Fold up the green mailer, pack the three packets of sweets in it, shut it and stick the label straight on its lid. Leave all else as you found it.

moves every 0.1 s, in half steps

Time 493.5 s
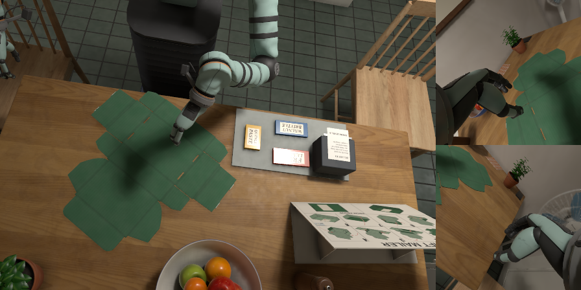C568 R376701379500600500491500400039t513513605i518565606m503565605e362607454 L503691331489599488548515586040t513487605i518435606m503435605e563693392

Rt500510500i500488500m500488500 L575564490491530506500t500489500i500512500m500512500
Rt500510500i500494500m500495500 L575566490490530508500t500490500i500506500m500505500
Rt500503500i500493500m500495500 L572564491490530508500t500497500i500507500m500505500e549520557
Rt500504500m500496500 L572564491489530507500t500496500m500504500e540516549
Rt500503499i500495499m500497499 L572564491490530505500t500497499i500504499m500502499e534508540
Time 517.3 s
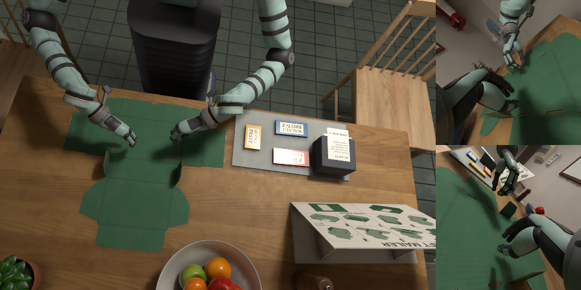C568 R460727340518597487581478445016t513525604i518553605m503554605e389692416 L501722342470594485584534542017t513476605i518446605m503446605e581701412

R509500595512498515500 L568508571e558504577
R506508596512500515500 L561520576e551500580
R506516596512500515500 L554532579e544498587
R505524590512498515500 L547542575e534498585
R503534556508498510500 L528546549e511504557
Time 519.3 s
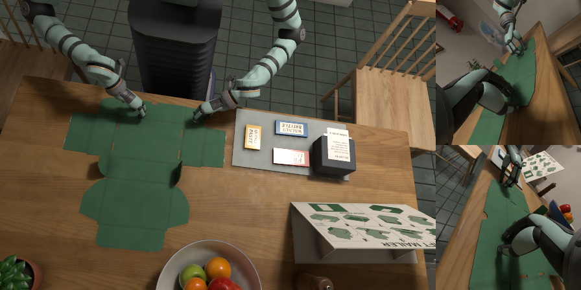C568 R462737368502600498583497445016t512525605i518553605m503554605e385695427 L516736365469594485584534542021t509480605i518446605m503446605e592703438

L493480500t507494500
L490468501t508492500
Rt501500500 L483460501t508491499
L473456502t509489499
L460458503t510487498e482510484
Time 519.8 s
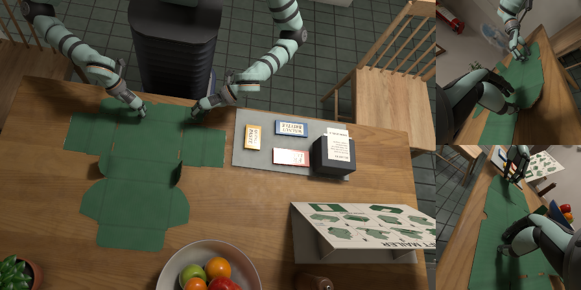C568 R462737368502600498583498445016t513524605i518553605m503554605e385695427 L513728365470594485584534542024t509483605i518446605m503446605e593702435

R496518502 L452466505t511485497
L447472505i500498500m500498500
L450474501t514482496
L463478498t515483496i500498500m500497500
L506492494498498506500t511493497i500497500m500496500
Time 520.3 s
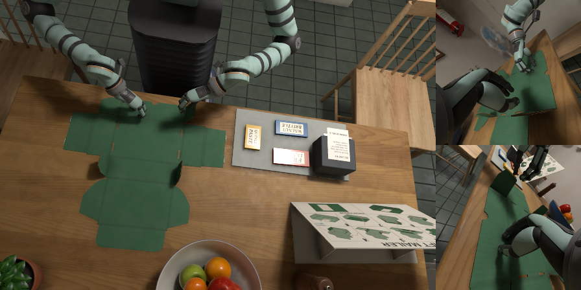C568 R461737368502600498583497445015t512526604i518553605m503554605e385695427 L503719366470594485585533542013t518470603i518444605m503444605e587705429

L554504494496498510500t498506501e536486537
L567526495496500510500t493514502i500495500m500495500e535486546
L555542495496500510500t492512502i500498500m500498500
Rt500498501 L532548494496500507500t495513501i500493500m500494500
L510548495498500503500
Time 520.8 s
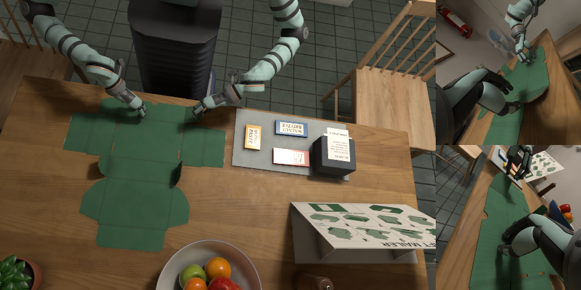C568 R461737368502600498583497445015t513526604i518553605m503554605e385695427 L516727364463591482581541541030t514481604i518439605m503439605e594702438

L499530497499500502500t499506501
hold
L500498500
hold
Rt501498501 L498498499
L486492500
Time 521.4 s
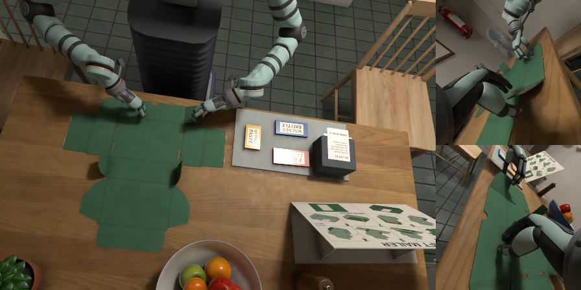C568 R461737368502600498583497445015t513526604i518553605m503554605e385695427 L516731364462591482581542540040t513487605i518434605m503435605e593703439

L474486500
L469480500
L468476501t500498500i500502500m500502500
L462470504499500497500t500494499i500503500m500501500
Rt500497501 L453466503500500496500t501487498i500506499m500503499e471516479
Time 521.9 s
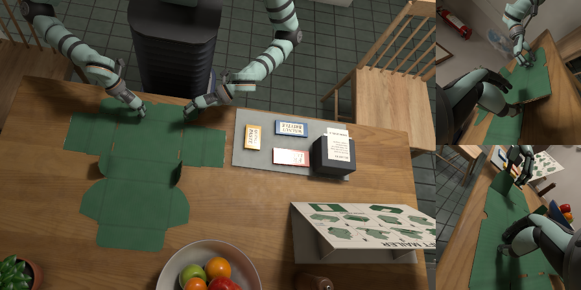C568 R461737368502600498583497445016t513525604i518553605m503554605e385695427 L508726364463591481582541540037t512486605i518436605m503436605e589705436

L447476505502500497500t502478495i499512498m500506499e460520477
L442488506503500495500t502477493i499513497m500507498e455520478
L442504506503500495500t503476491i499515496m500508498
R499514502 L444518507503500495500t502486494i500508497m500504498
R501492503 L451532507503500495500t500499500i501500500m501500500
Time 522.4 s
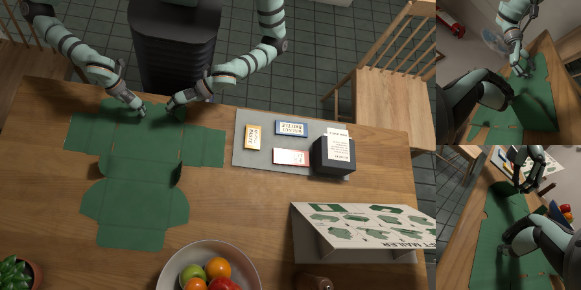C568 R461737368502600498583497445016t513525604i518553605m503554605e385695427 L492725366467593484583536542000t515459597i517451602m503445603e576711431

R500470504496500495500 L462544504502500494500t500500502i500504500m500504501
R492464505492500490500t500499500 L475544506t499508505i500500502m500502502
R479474508490500486500t500501499 L482532505501500498500t500496499i500507498m500506499
R461484509489500484500t500502499 L474510496505500492500t498515505i501495502m500500501
R445490508488500481500 L464490482510500480500t498517505e448500451
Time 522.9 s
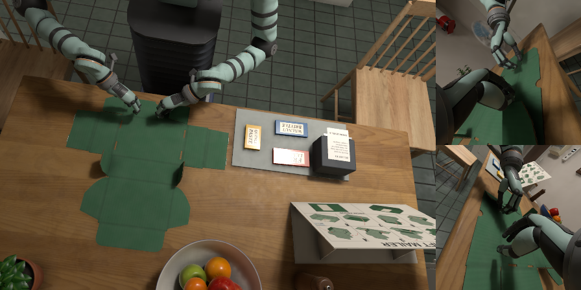C568 R457731369512599492582486445017t513524604i518553605m503554605e378693433 L484734366473595487585531542000t514462600i518452603m504448603e568713430

R426494505489500484500 L467488474510500476500t498516505i500495502m500498502
R411496506489500484500 L475496472510500476500t500506502
R398498509489500484500 L483506470513500475500
R393500508491500485500e461456558 L488514474512500477500t500499500
R431518504494500491500e490494539 L493522484506500487500
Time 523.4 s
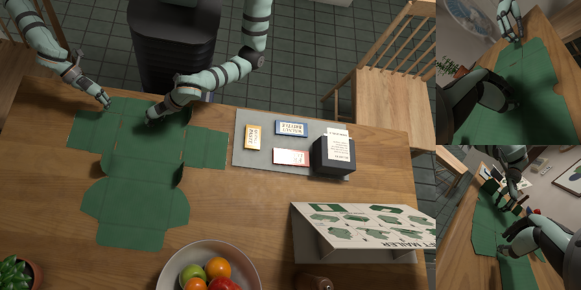C568 R432731370527595482579468448016t513525604i518553605m503554605e364680449 L478736358495600498589505544017t513476605i518447605m504446605e556710414

R479534503 L500526496
R501530503 L504518500
R503518499 L504518500t500499500
R500510496 L503518499500500500500
hold
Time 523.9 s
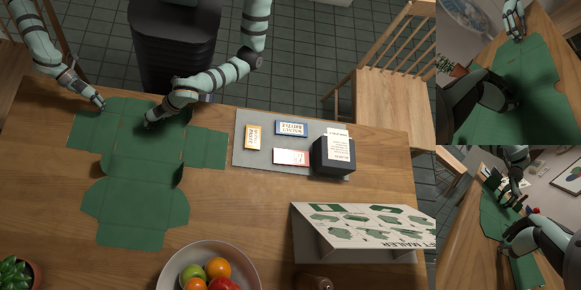C568 R429737371528594481578466448016t513525604i518553605m503554605e367684451 L478737358497600499589503545015t513474604i518447605m504446605e555709412

hold
hold
R501478498
R503462499500502500500t499499501
R511484505500504500500
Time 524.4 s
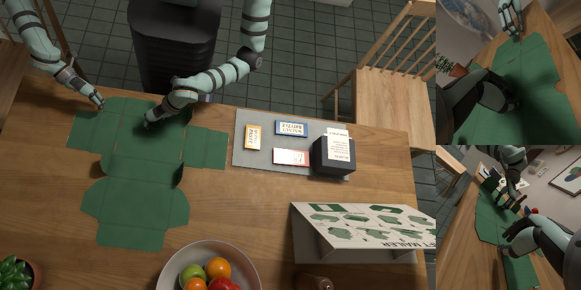C568 R430733371528594480578466447016t513525605i518553605m503554605e365681451 L478737358498600499589502545016t513475604i518447605m504446605e555709412

R520514510500506500500
R515522507
R506516502
R501508498
hold
Rt500499500 Lt499501501
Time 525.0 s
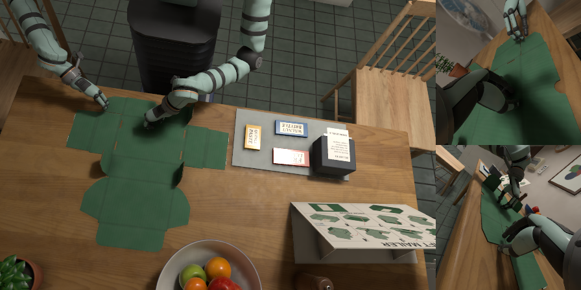C568 R432737372527594480577466446015t513526605i518553605m503554605e366684452 L478737358498600499589502545016t513475604i518447605m504446605e555709412

hold
R504500498
R511500497t500498500
R520498498
R520498498
R514496497
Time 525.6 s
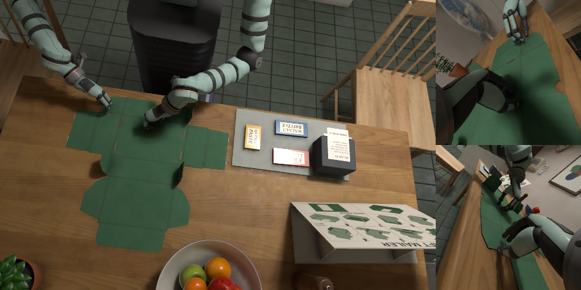C568 R435737372527594480577466446018t511523605i518553605m503554605e367685450 L478737358498600499589502545016t513475604i518447605m504446605e555709412

R510496499
R506494499t502503499
R506488499t503504499
R506478499t504505499
R510468499t505507499
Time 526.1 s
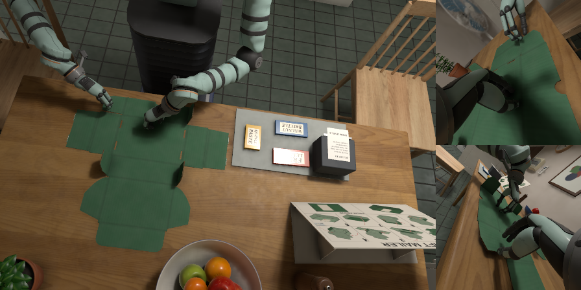C568 R436733372527594480577466446020t510521605i518553605m503554605e366684450 L478737358498600499589502545016t513475605i518447605m504446605e555709412

R518462497t505507499
R528458497t506509499
R536458495
R545466496t508513498
R551472494t509513498i500502500m500502500 Lt500500501
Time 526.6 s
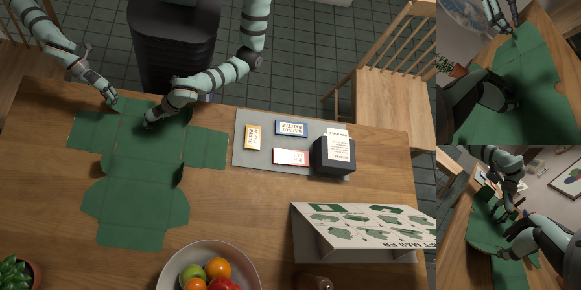C568 R443722371526594480577467446024t508517605i518553605m503554605e366682446 L477737358498600499590502544016t512475605i518447605m504446605e555709412

R546474494t510514497 L503518499
R532478494500500496500t511513497i500503500m500503500
R489490495497500493500t507504498i500504500m500504500
R445504501495500492500t498494501i500503500m500502500
R434526503495500492500t495487502i500505500m500505500e478474538
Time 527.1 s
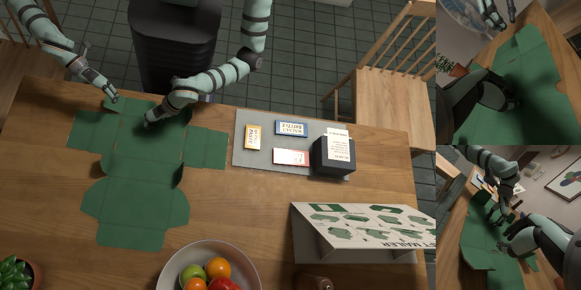C568 R441720370530593478576463446018t517527603i518558605m503558605e365680446 L478737358498600499589502545016t514475605i518447605m504446605e555709412

R447544502494500491500t495490502i500502500m500502500e495500537 Lt498500500
R469552500495500492500t497489501i500506500m500507500 Lt499500500
R489548495t498492500i500505500
R499528497498500499500
Ri500502500 Lt499500499
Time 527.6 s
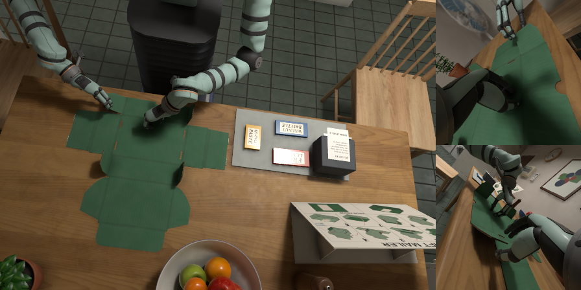C568 R435731370535590475574457448039t513513604i518565606m503565605e366684452 L478737358498600499589502545016t513475605i518447605m504446605e555709412

Rt500499500
hold
R503498499
R512500496 Lt500500501
R522500495 Lt500494499i500504499m500502499
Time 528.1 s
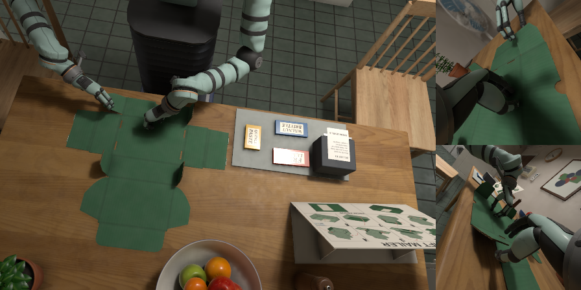C568 R437731370535591475574457448040t513513604i518565606m503566605e367684452 L478737358498600499589502545017t513476604i518447605m504447605e555709412

R528488497502500501500 Lt501487497i500508497m500505498
R530476498t500501500i500499500 Lt501484495i499510497m500505498
R535464496501500503500t500505500i500496500m500498500 Lt501485496i499506498
R545460496t501511499i500492499m500496499 Lt501489497
R554468496502500504500t502522495i499486497m500493498 Lt499511504i501490503m500494503
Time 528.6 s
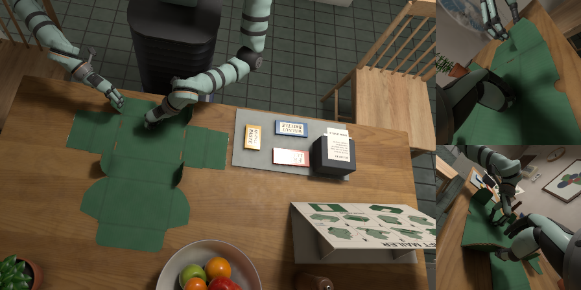C568 R447724369533591476575460447030t513518604i518560605m503563605e367684446 L478738358497600499590503544000t513465601i517456602m504452602e555709413

R560482498504500505500t502523494i499487496m500493498 Lt499514505i501488504m500492504
R563500497504500505500t502524491i499486495m500493498 Lt499516505i501486504m500491504
R560518498504498505500t501514495i500493498 Lt499517505i501487504m500491504
R553534498504498505500t500501500i500501501m500499500 Lt499518504i501488503
R545544500504500505500t500498503i500498501m500496501 Lt499519503i501489502m499493502
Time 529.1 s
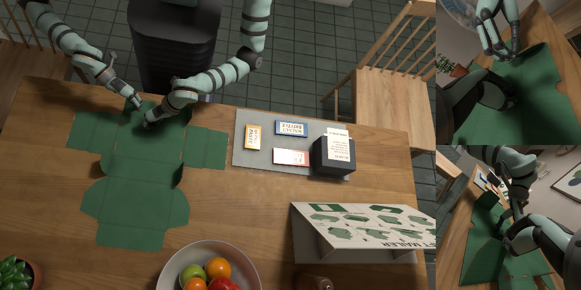C568 R462729369528594480577465446000t514540598i517549602m503555603e378695439 L477737358496600498589504544009t513469603i518447605m504447605e555709413

R531542500t498485507i501507503m500502503 Lt499519503m499493502
R513530501t498479506i501509503m500504502 Lt499520503
R493486500498498503500t498477504e496498502 Lt499520503
R479444503495494508500t499482501 L508512503t499524502i500493501m500493501
R478436505489488514500t500488500i500502500 L518494502499508497500t499530501i500489500m500487501
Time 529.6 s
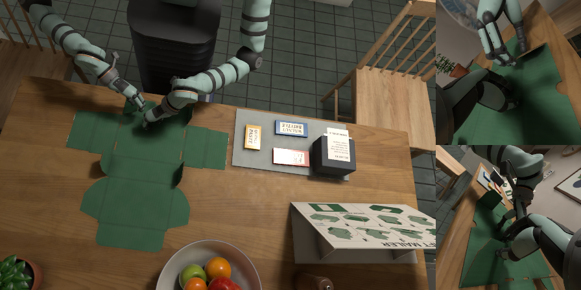C568 R462726369524595478580468450031t512515605i518558606m503559605e380696439 L478737358497600499590503544025t513476605i518437607m503441606e555709413

R486446503483484520500t501498500 L531476496500516496500t499531500m500488500
R491460504480480525500t501505500 L534476476501518498500t500515499i499500499m500497499
R489472507481480526500t500507500 L532486454501518498500t500492499i499506499m500504499
R484484511481480526500t500506500 L528496425501518498500t500484500
R480496516480480525500 L526498410501516498500e485460441
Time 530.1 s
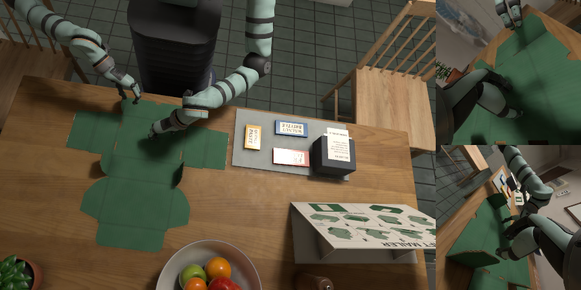C568 R457719370507593463594481471027t513519605i518559605m503559605e374688434 L486734344500600500596500528039t512489605i518437605m503437606e559703402

R476500523480480525500 L516508441t500492500m500502500
R474500531481480526500 L506518483498502499500i500501500
R473500540481480526500 L503522502
R473502542483482523500 L501522506
R483502527489488514500 L502518504
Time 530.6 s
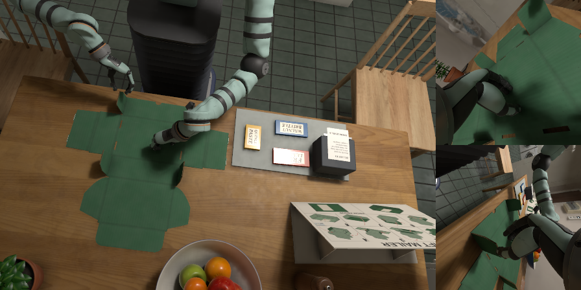C568 R449719379495585447599499490026t513520605i518559605m503559605e367681440 L487737339500600499597500526033t511484605i517439605m503439605e557700398

Lt501499500
Li501500500m501499500
L503518502t502498500
R502500497t500503500i500497500m500497500
R499514490t500504499i500497499m500499499
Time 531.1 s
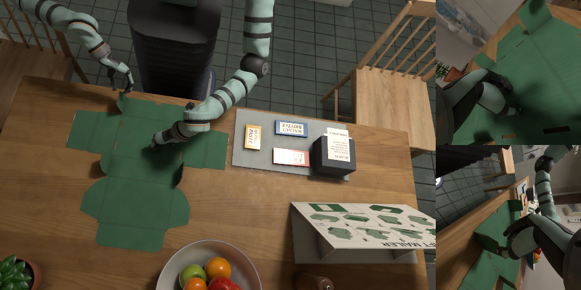C568 R449720378495585447600500491024t513521605i518557605m503558605e367681440 L487737339500600500597500526033t512484605i518439605m504439605e556700398

R496528481503500499500t501513497i499491498m500496499 Li500499500
R497530479t500504500i500496500m500496500 Lt502497499
R499524483
R499514490t499499501i500499501m500497501 Lt502496500i500499501
Rt500502500i500498500m500499500 Lt501495500i500501500m499500500
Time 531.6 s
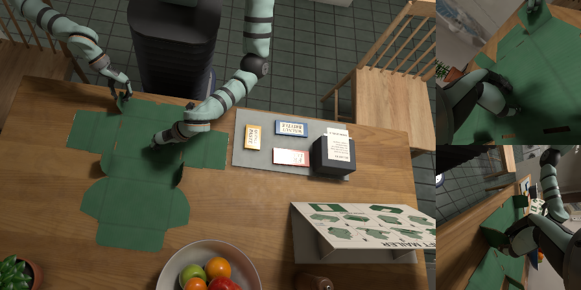C568 R448727374495585448600500491013t513527604i518552605m503553605e368683439 L487737339500600500597500525033t512485604i518439605m504439605e556700398

Rt502516494i499489496m500495498 Lt501490499i500504500m500502500
Rt500503500i500496500m500495500 L502518504t502485498i500508499m500504499
Rt499500501i500498501
Rt499493502i501505501m500497501 Lt502487498i500507499
Rm500495500 Lt501493499i500505499m500499500
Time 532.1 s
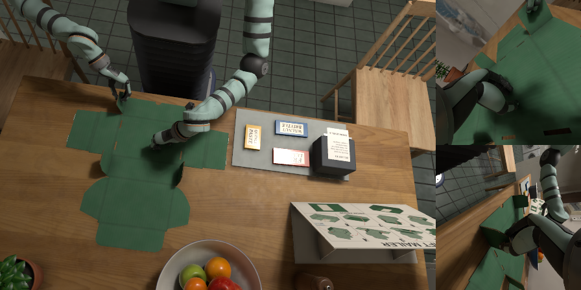C568 R448727374495585448600500491006t513529604i518549605m503548605e368683439 L487738339499600500597501526019t513474603i518441604m504442604e556700398

Rm500495500 Lt500501500i500502500
Rm500495500 Lt500504501i500501501m500498501
Rt501513496i499493498m500498498 Lt500505501i500500501m500498501
Rt500502500i500499500m500498500 Lt500506502i500499501
Rt500499501i500497501m500500501
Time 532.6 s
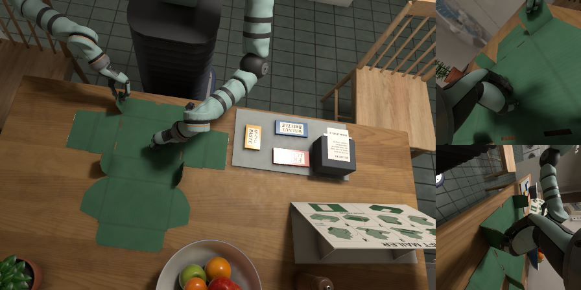C568 R448727374495585448600500491003t513531604i518549604m503544605e368683439 L487738339499600499597501526021t513474603i517441604m504441604e556700398

Rt500496501i500499501m500500501 Lt500507502i500498501
Ri500496500
Ri500495500m500501499 Lm500498500
Ri500495500
Rt500503499m500498499
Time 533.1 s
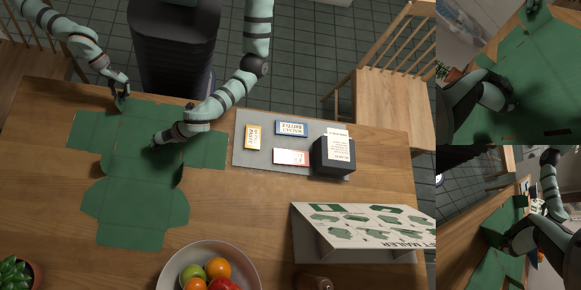C568 R448727374495585448600500491003t513528604i518544606m503544605e368683439 L487738339499600500597501526021t513474603i517441605m504439605e556700398

R504496498503500499500t502517494i499491495m501493497
R506492487514500500500t504528487i498484491m501489495 Lt500508501
R507488474527500498500t504532483i498481488m501489494
R504488467534500498500m500489494e508472434
R501492465534500498500
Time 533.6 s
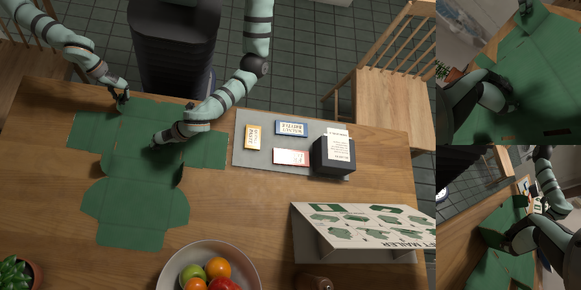C568 R449725370497594467600500491000t513532603i518541604m504541604e369678429 L487738339499600499597501526024t513476603i517441605m504439605e556700398

R499496464535500496500
R497498463535500496500
R496502462534500498500
R497506463534500498500
R496510465534500498500m501488493
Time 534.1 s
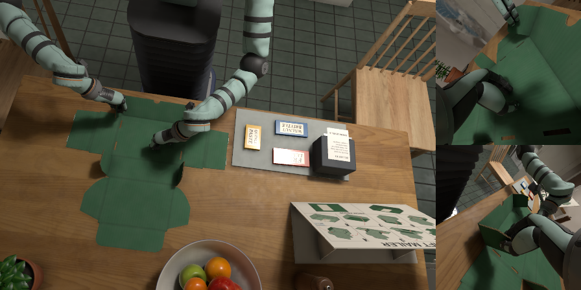C568 R448724362500600499600500491000t513532603i518542604m504542605e374673414 L487738339499600499597501526024t513477603i517441605m504439605e556700398

R495512466534500498500
R497514467535500496500
R499516468534500498500
R499518468534500498500
R498518473532500499500t502523489i498487493m502491494
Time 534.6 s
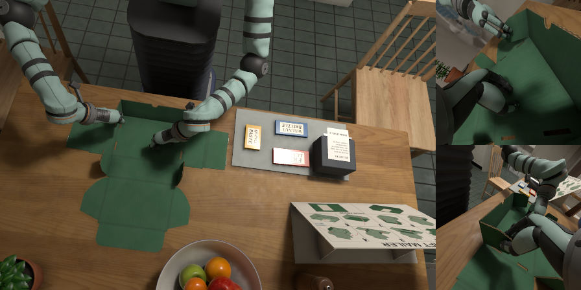C568 R448727355503594533600500491000t513532603i518542604m502541605e386672402 L487738339499600499597501526024t513477603i517441605m504439605e556700398

R499512483519500500500t501508497i499495498m501497498
Rt500499500i500501500m500501500
hold
Rt499499500i500502500m500502500
Rt499498500i500502500m500503500
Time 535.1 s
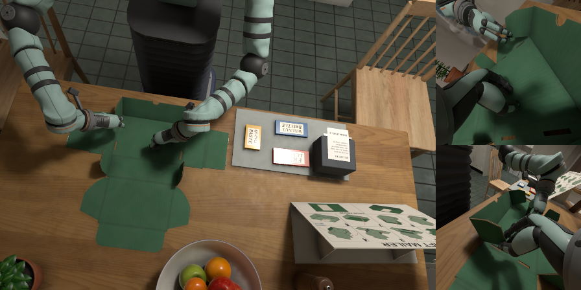C568 R447728353503592538600500491002t514529604i518544604m502543605e390672398 L487738339499600500597501526024t513477603i517441605m504439605e556700398

Rt499495500i500506500m500508500
Rt499494500i500508500m501510500
Rt500497501i500507501
Ri500505501
R500498496498502499500
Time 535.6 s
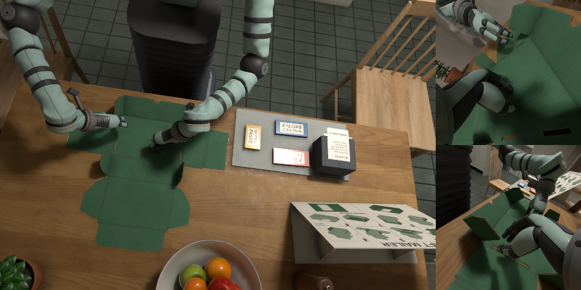C568 R447728353503593538600500491016t513525604i518553605m503554605e390672399 L487738339499600500597501526024t513477603i517441605m504439605e556700398

R493492474490512496500
R482486453483520494500
R469486464481524493500
R457488485479526492500
R441490500478526491500
